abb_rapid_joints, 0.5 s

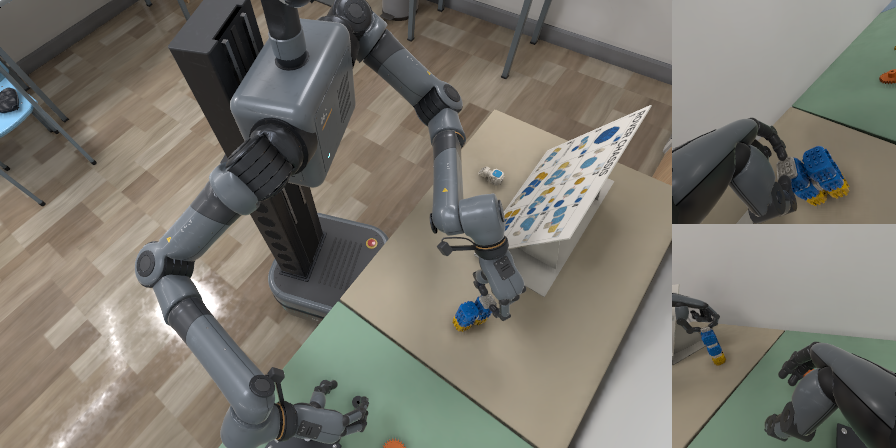R joints -47 43 46 112 108 -64 -6, 299 -520 111, 17 64 -75, 97 -26 0, 53, tips 17 12 124, 27 82 125, 6 82 125, -13 40 66. L joints 58 3 -63 80 30 -66 44, 537 -243 119, -2 -7 -100, -77 64 -3, 10, tips 17 -28 107, 25 -64 109, 6 -45 64, -14 -43 57. Torso joints 610. Base. Camera 404 -598 1003, -25 44 -86, 94 32 -11
T_ROB_R: MoveAbsJ [-47.3,42.9,46.1,111.5,107.6,-64.1,-5.8], vmax, fine, tool0;
T_ROB_R: g_MoveTo 53.2;
T_ROB_R: Set_thumb [16.5,11.9,123.7];
T_ROB_R: Set_index [26.7,81.6,125.0];
T_ROB_R: Set_middle [5.6,81.7,124.7];
T_ROB_R: Set_ring [-13.1,40.2,66.3];
T_ROB_L: MoveAbsJ [58.3,2.7,-62.7,80.2,30.4,-65.5,44.1], vmax, fine, tool0;
T_ROB_L: g_MoveTo 10.2;
T_ROB_L: Set_thumb [16.9,-27.7,107.3];
T_ROB_L: Set_index [25.5,-63.5,109.1];
T_ROB_L: Set_middle [5.6,-45.2,63.8];
T_ROB_L: Set_ring [-13.6,-43.2,56.6];
Set_torso [609.8];
Set_base [0.0,0.0,0.0];

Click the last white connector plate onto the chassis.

T_ROB_R: g_MoveTo 53.5;
T_ROB_R: Set_thumb [16.5,12.0,123.7];
T_ROB_R: Set_index [26.8,82.1,125.0];
T_ROB_R: Set_middle [5.6,82.3,124.7];
T_ROB_R: Set_ring [-13.3,40.2,66.4];
T_ROB_L: MoveAbsJ [58.2,2.8,-62.9,80.2,30.3,-65.5,44.1], vmax, fine, tool0;
T_ROB_L: g_MoveTo 22.4;
T_ROB_L: Set_thumb [16.8,-17.7,109.1];
T_ROB_L: Set_index [26.7,-73.7,109.0];
T_ROB_L: Set_middle [5.6,-44.2,67.8];
T_ROB_L: Set_ring [-13.6,-41.2,60.6];
Set_base [0.0,-0.1,0.0];
